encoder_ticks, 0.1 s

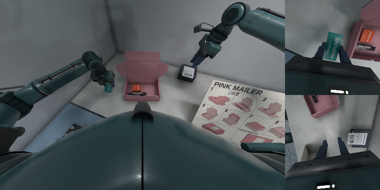R joints 90 53 -86 86 101 -85 -48, 517 -269 248, 2 25 -97, 99 -16 -2, 34. L joints 52 44 -61 104 56 -89 48, 483 207 113, 20 -2 -98, -6 -100 0, 42. Torso joints 452. Base. Head 0 56. Camera 100 0 568, 56 0 -83, 0 -100 0
3076,2655,1064,3028,3203,1080,1504,34,2640,2552,1355,3233,2688,1039,2591,42,452,0,0,2048,2048,2685

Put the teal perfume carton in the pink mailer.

3076,2656,1064,3028,3203,1080,1503,34,2662,2462,1339,3200,2658,1004,2644,39,452,0,0,2048,2049,2684
